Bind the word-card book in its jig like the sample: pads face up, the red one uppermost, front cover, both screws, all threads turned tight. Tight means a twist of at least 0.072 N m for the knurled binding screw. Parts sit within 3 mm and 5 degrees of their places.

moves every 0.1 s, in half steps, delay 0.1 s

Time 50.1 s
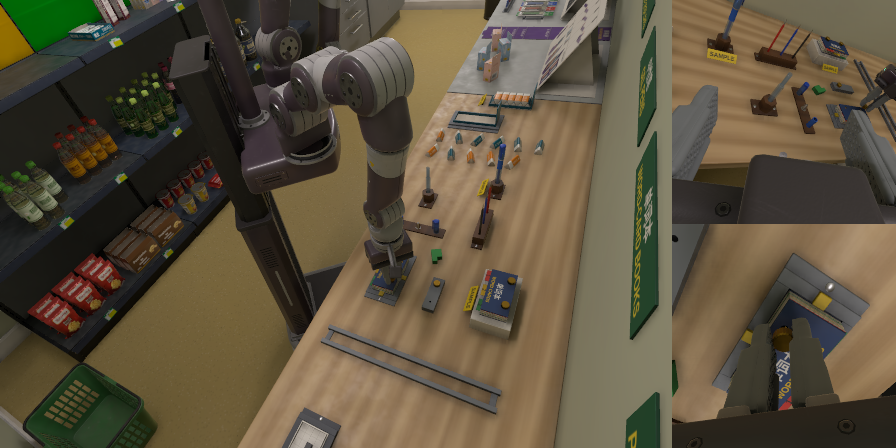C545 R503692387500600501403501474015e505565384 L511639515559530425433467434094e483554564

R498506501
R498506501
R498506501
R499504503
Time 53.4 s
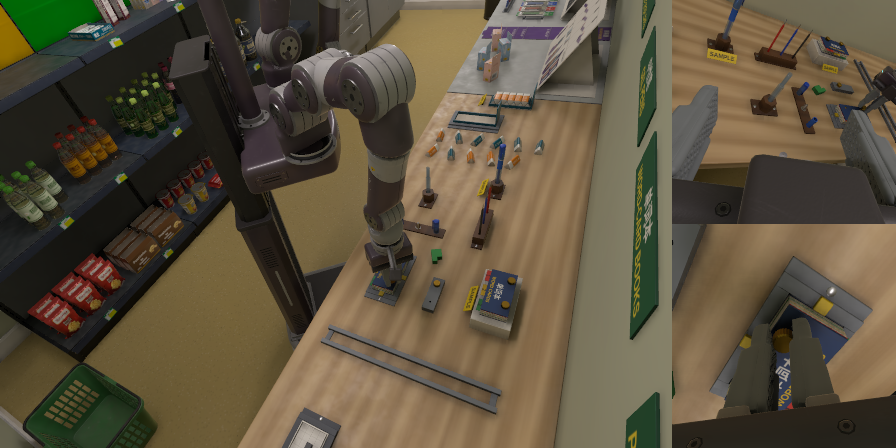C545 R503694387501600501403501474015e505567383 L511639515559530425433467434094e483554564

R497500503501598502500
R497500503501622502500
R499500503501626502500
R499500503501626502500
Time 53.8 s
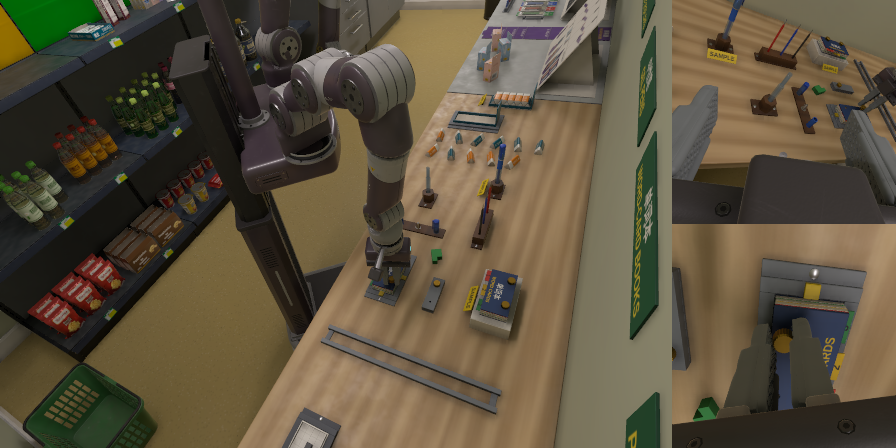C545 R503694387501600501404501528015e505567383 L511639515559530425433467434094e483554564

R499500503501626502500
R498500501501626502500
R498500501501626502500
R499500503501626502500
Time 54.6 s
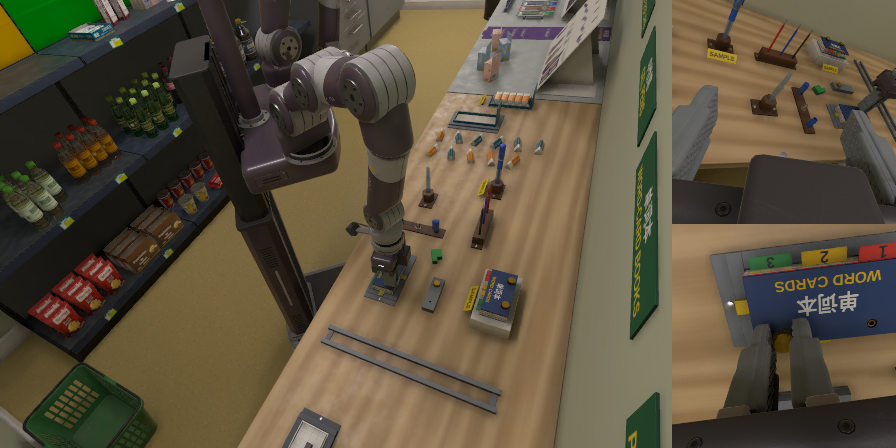C545 R503694387501600501550499587015e505567383 L511639515559530425433467434094e483554564

R500498500501624502500
R501498502498624501500
R500498500498624501500
R498500501501624502500
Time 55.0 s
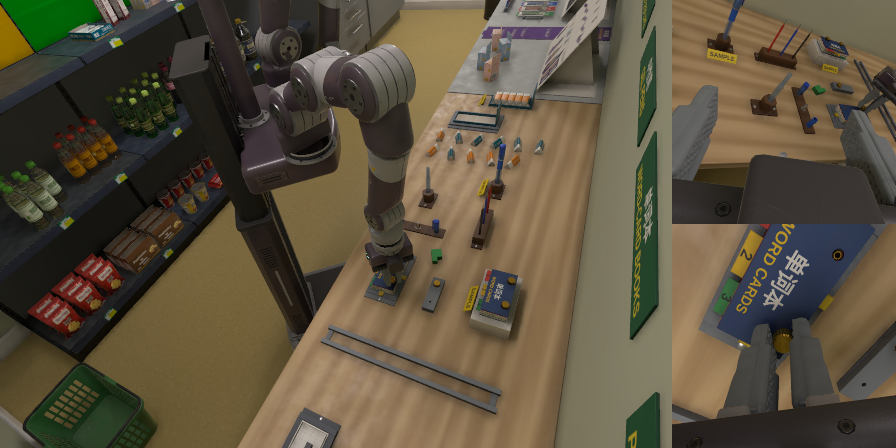C545 R503694387500600501599499515015e505567383 L511639515559530425433467434094e483554564

R498500501501624502500
R498498501500624500500
R500498500498624501500
R500498500501624502500
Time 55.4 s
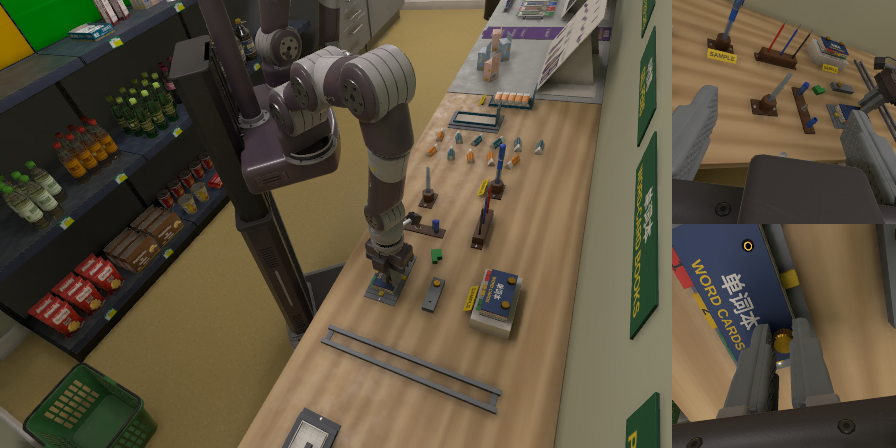C545 R503694387501600501573500432015e505567383 L511639515559530425433467434094e483554564

R500498500501624502500
R497500499498624501500
R497500499499608503510
R498498501500526500509
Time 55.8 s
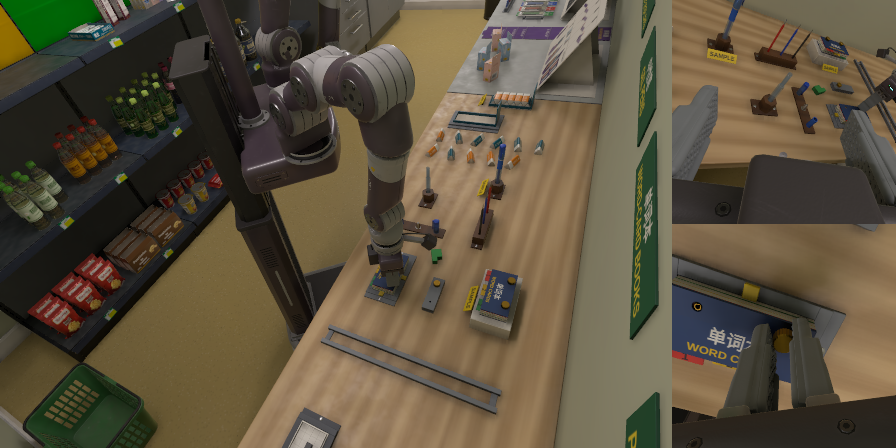C545 R503694387501600501482501402019e505567383 L511639515559530425433467434094e483554564

R501498502499434498500
R499498503499386498500
R499498503499376498500
R499498503499376498500
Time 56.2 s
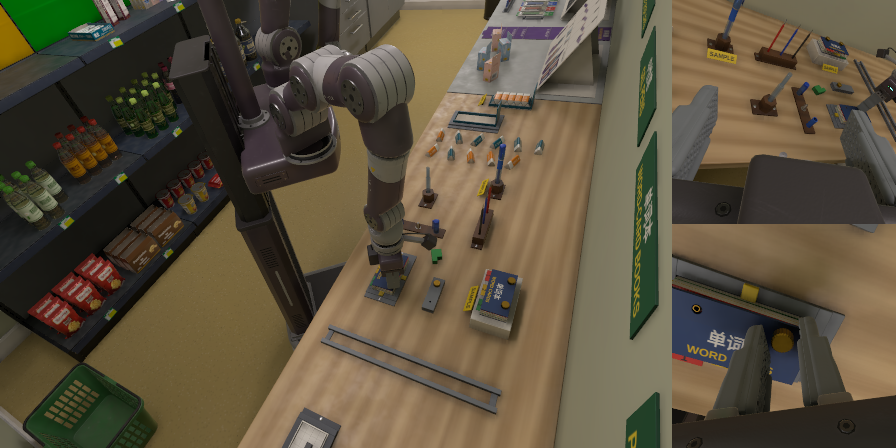C545 R503694387501600501526501403024e505567383 L511639515559530425433467434094e483554564

R498498501499376498500
R498498501499376498500
R498498501499374498500
R499498503499374498500
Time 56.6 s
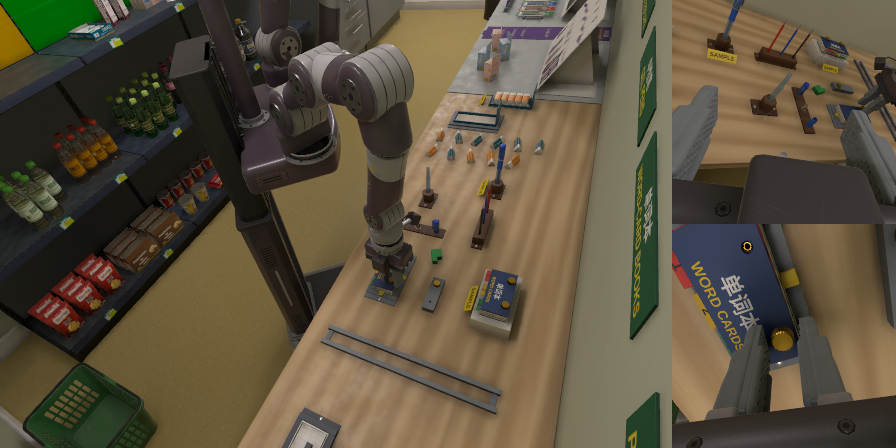C545 R503694387501600501587500450024e505567384 L511639515559530425433467434094e483554564

R499498503500376500500
R498498501500376500500
R498500501502376499500
R498500501501376497500
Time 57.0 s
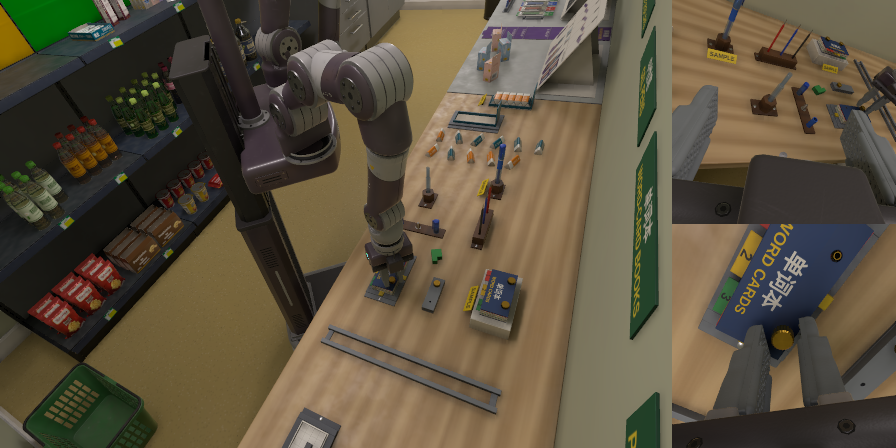C545 R503694387500600501593499537024e505567384 L511639515559530425433467434094e483554564

R498498501499376498500
R498498501499376498500
R499498503499376498500
R499498503499376498500
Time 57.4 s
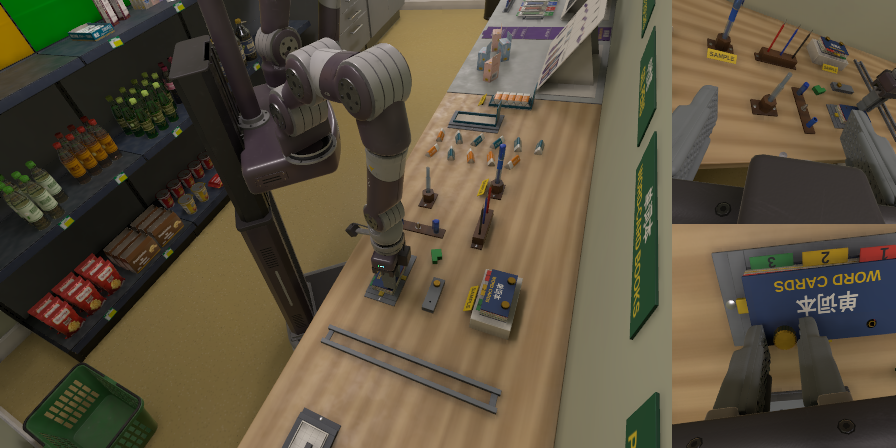C545 R503694387501600501528499596024e504567384 L511639515559530425433467434094e483554564

R498498501499376498500
R498498501499376498500
R498498501499376498500
R500498500499376498500
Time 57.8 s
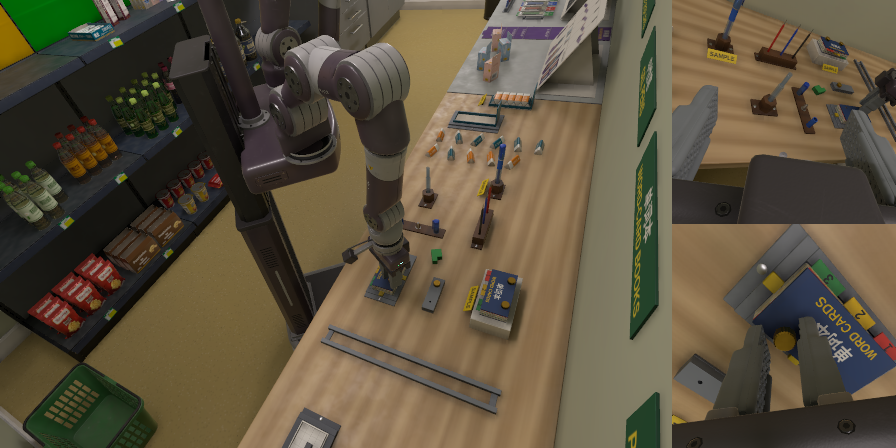C545 R503694387501600501443500582024e503567385 L511639515559530425433467434094e483554564

R498498501499376498500
R499498503499376498500
R499498503499392498486
R500498500500476500500
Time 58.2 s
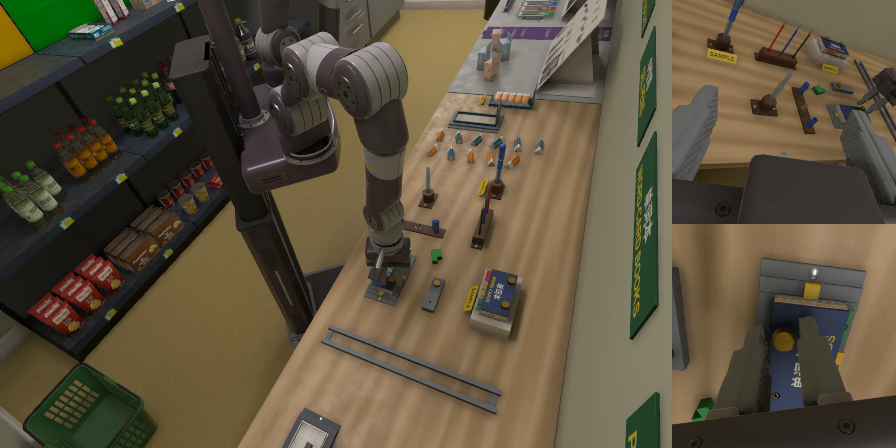C545 R503694387501600501400501496024e503567386 L511639515559530425433467434094e483554564

R498498501501566502500
R498498501501614502500
R498498501500624500500
R498498501498624501494
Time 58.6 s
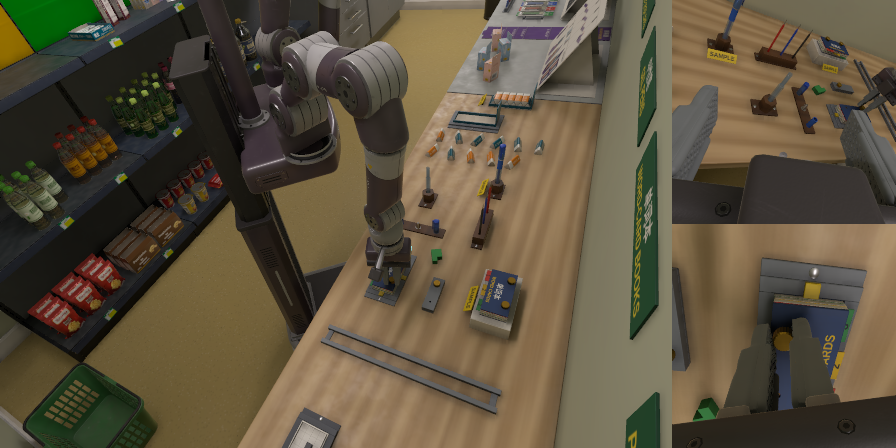C545 R503694387500600501404500529015e503567386 L511639515559530425433467434094e483554564

R498498501499624503500
R501498502501624502500
R501498502501626502500
R498498501501624502500
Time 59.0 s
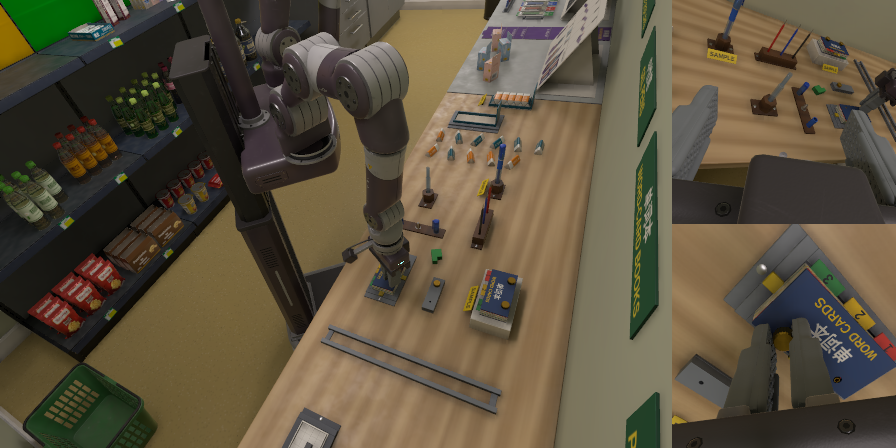C545 R503694387500600501474500597015e503567386 L511639515559530425433467434094e483554564

R498500501501624502500
R498500501500624500500
R498498501500624500500
R498498501501624502500
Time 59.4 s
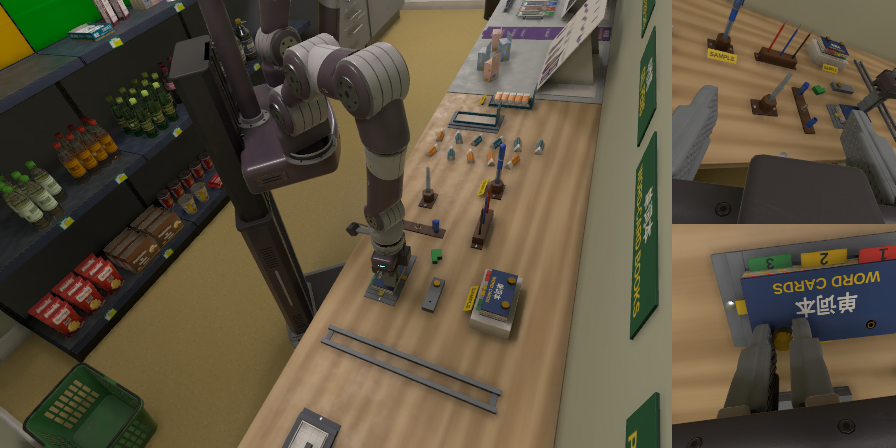C545 R503694387500600501550499587015e503567386 L511639515559530425433467434094e483554564

R500498500501624502500
R500498500501624502500
R500498500498624501500
R498498501498624501500
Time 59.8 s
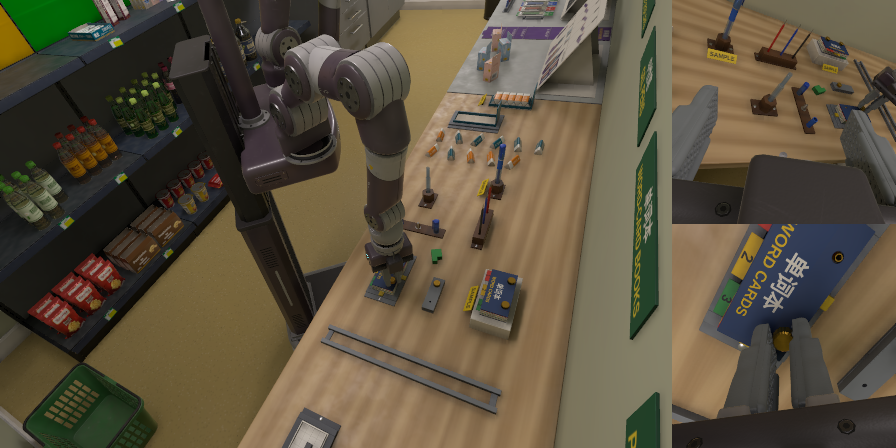C545 R503694387500600501599500515015e504567385 L511639515559530425433467434094e483554564

R498498501500624500500
R498498501501624502500
R498500501501626502500
R498500501499626503500
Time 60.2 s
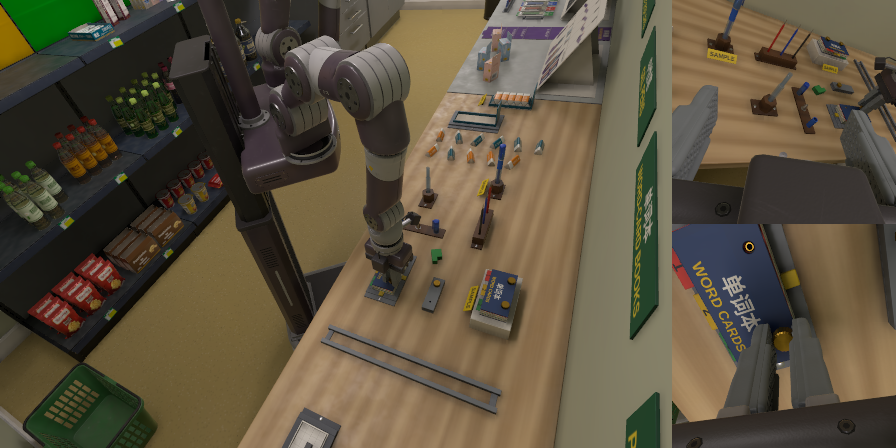C545 R503694387501600501573500432015e504567385 L511639515559530425433467434094e483554564

R498498501499624503500
R498498501501624502500
R498498501501616502500
R498498501500574500500
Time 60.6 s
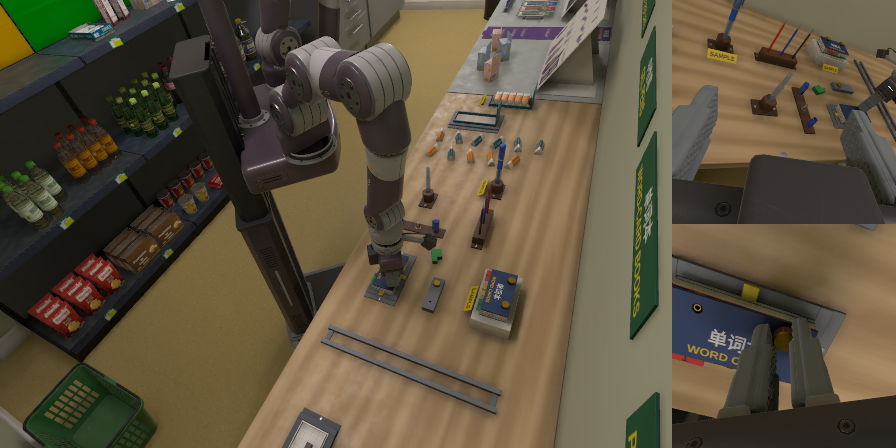C545 R503694387501600501492501400015e504567385 L511639515559530425433467434094e483554564

R498498501500530500500
hold
hold
R498498501500448500510
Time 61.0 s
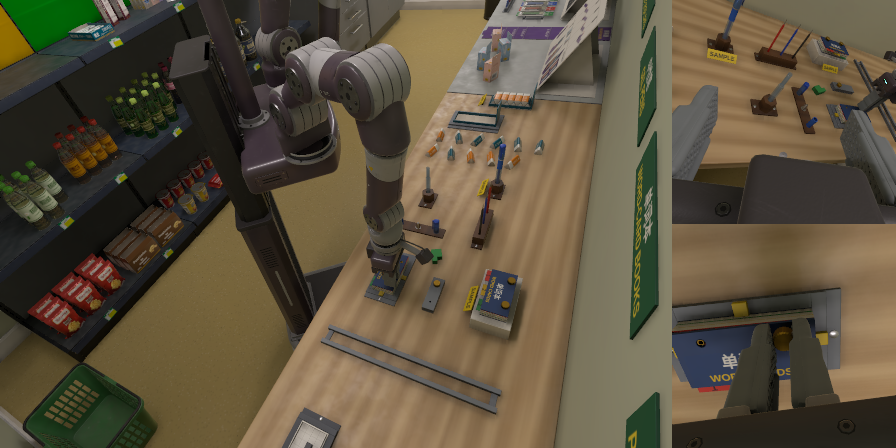C545 R503694387501600501459501409015e504567384 L511639515559530425433467434094e483554564

R498498501499398498509
R498498501499378498500
R499500503499376498500
R499500503499376498500
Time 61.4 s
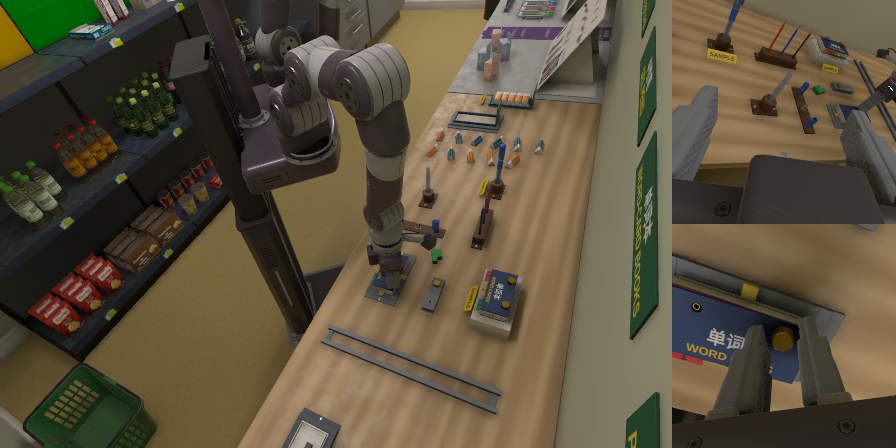C545 R503694387501600501515501401024e504567385 L511639515559530425433467434094e483554564

R498498501499376498500
R498498501501376497500
R499498503501376497500
R498498501499376498500
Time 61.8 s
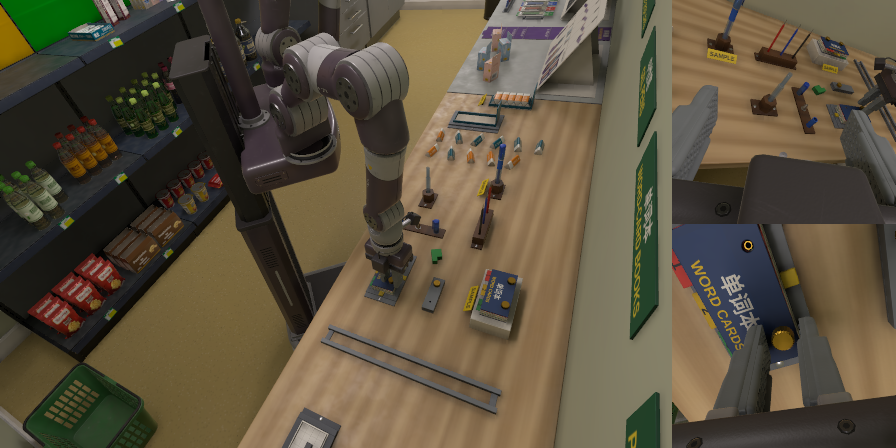C545 R503694387501600501587500451024e503567386 L511639515559530425433467434094e483554564

R500498500499376498500
R499498503500376500500e501500504
R499498503499376498500
R498498501499376498500
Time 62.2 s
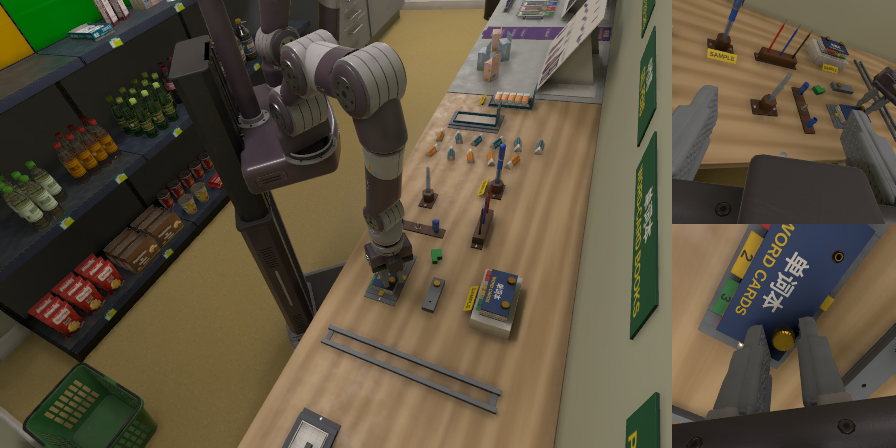C545 R503694387501600501593499537024e503567386 L511639515559530425433467434094e483554564

R498498501499376498500
R498498501499376498500
R500498500499376498500e498500505
R500498500499376498500
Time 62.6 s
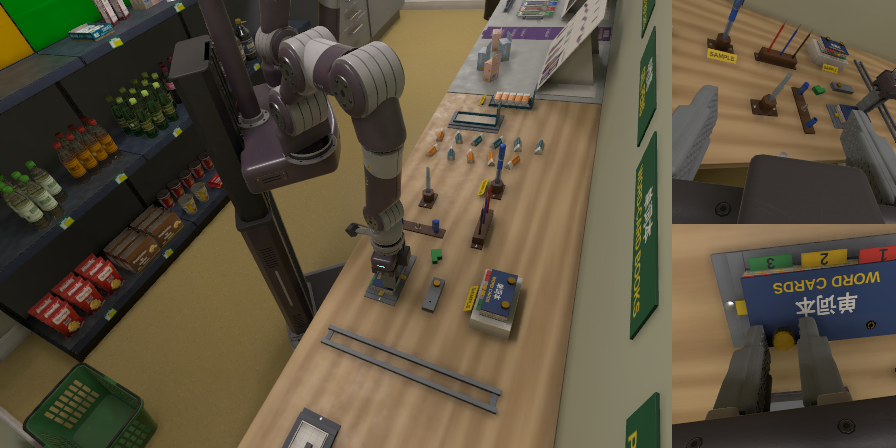C545 R503694387501600501529499596024e502567387 L511639515559530425433467434094e483554564

R499498503499376498500
R499498503499376498500e497500508
R498498501499376498500
R498498501499376498500
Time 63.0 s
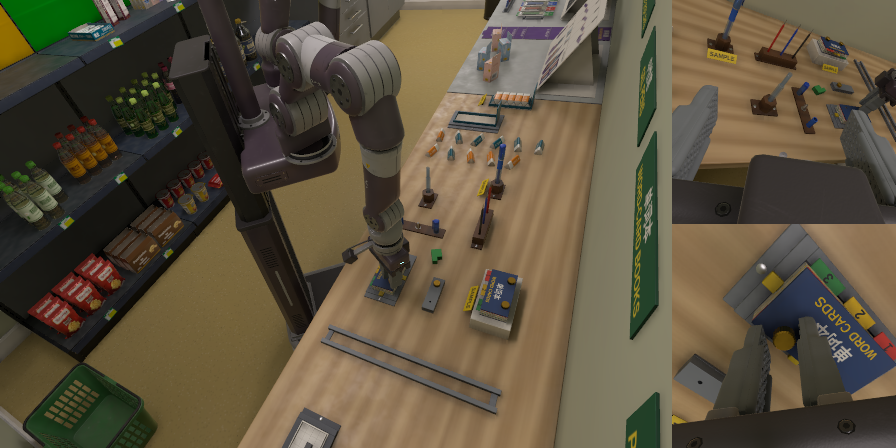C545 R503694387501600501434500575024e501567389 L511639515559530425433467434094e483554564

R498498501499376498500
R498498501499376498500
R500498500499392498486
R499500503500476500500
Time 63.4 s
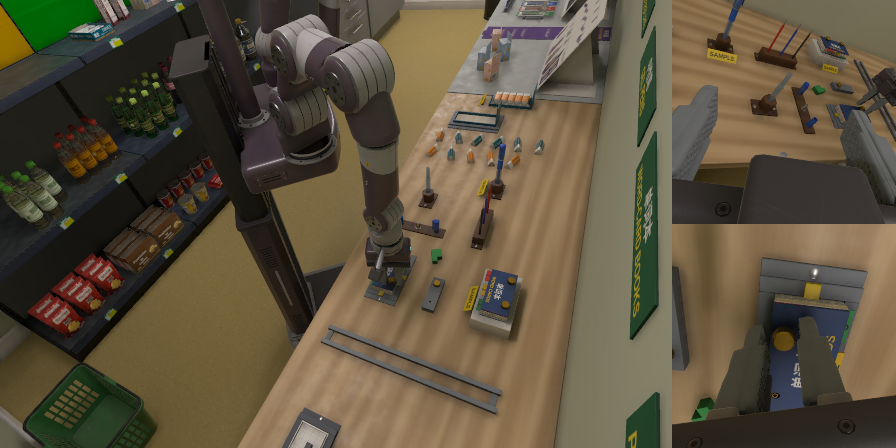C545 R503694387501600501400501506024e499567392 L511639515559530425433467434094e483554564

R500500500500568500500
R498498501501616502500
R498498501501626502500
R500498500499626503494
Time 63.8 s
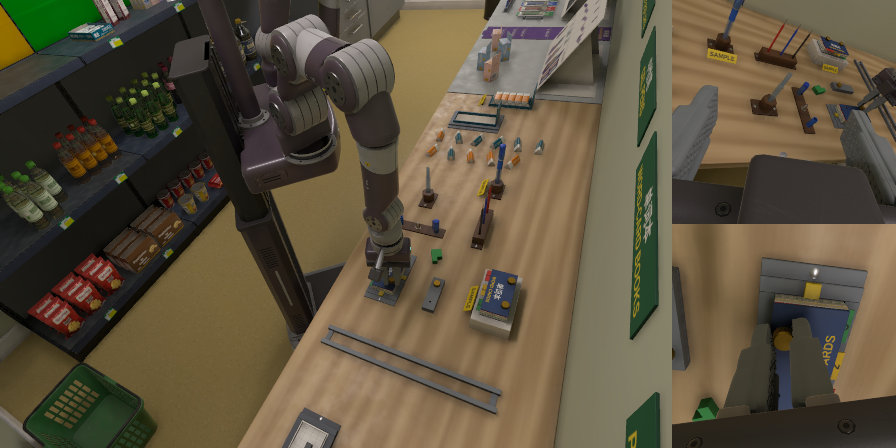C545 R503694387501600501408500539015e500567390 L511639515559530425433467434094e483554564

R500498500499624503500
R500498500501624502500
R498500501500624500500
R498500501501624502500
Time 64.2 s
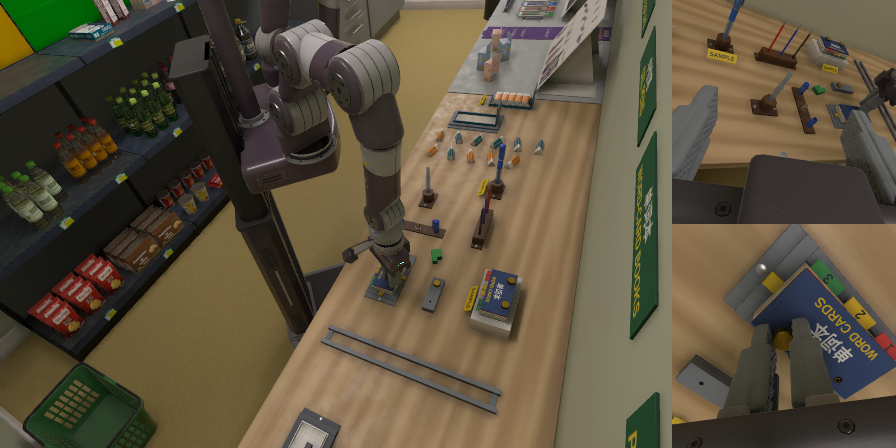C545 R503694387500600501464499593015e501567389 L511639515559530425433467434094e483554564

R498498501501624502500
R498500501501624502500
R498500501501624502500
R498500501501624502500
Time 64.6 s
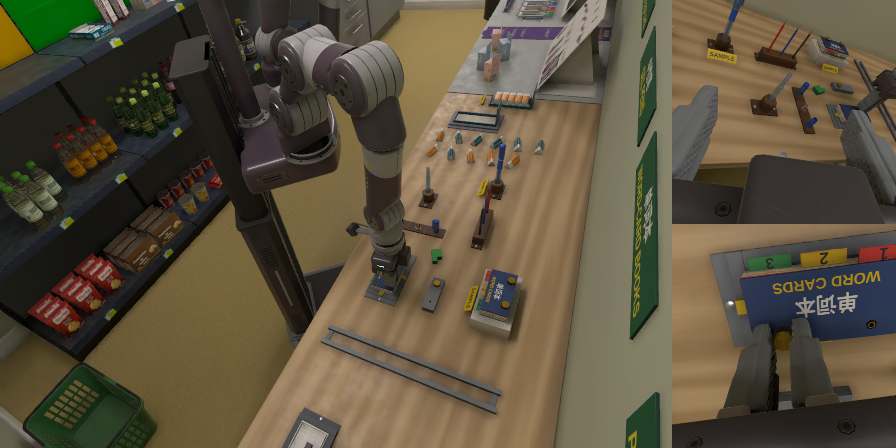C545 R503694387500600501550499586015e502567388 L511639515559530425433467434094e483554564

R498498501500624500500
R498498501498624501500
R500498500501624502500
R500500500501624502500
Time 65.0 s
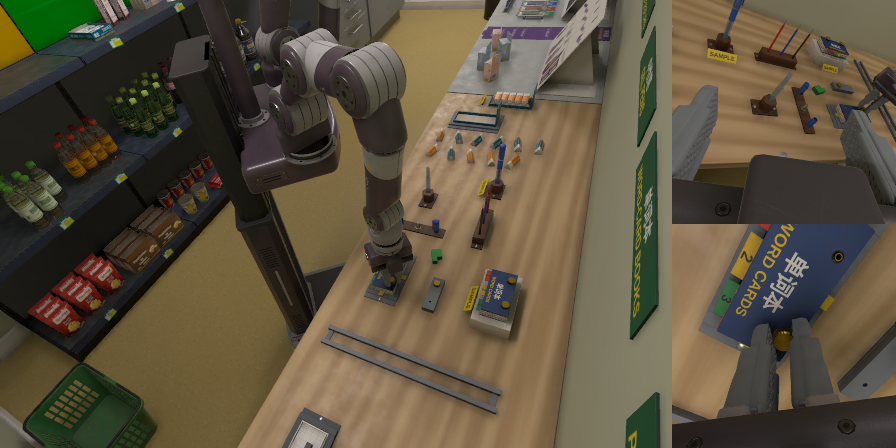C545 R503694387501600501599499514015e503567386 L511639515559530425433467434094e483554564

R498500501501624502500
R498498501498624501500
R498498501499624503500
R498498501499624503500
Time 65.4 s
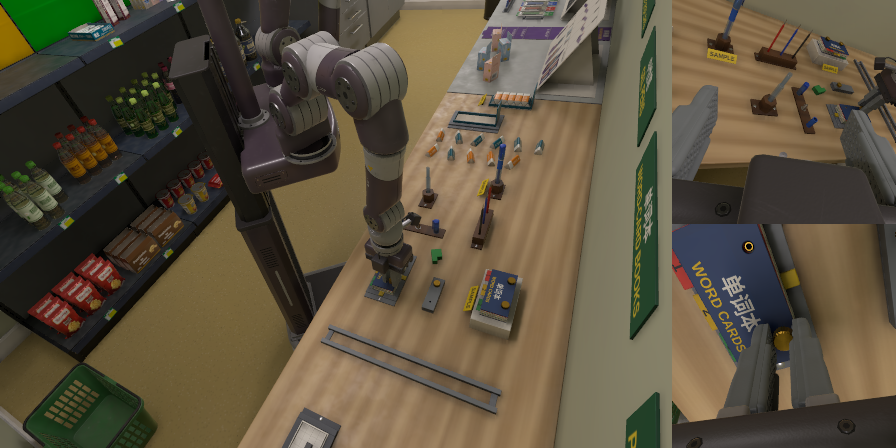C545 R503694387501600501573500432015e503567386 L511639515559530425433467434094e483554564

R498498501501624502500
R498498501501624502500
R498500501501608502510
R498500501500524500509
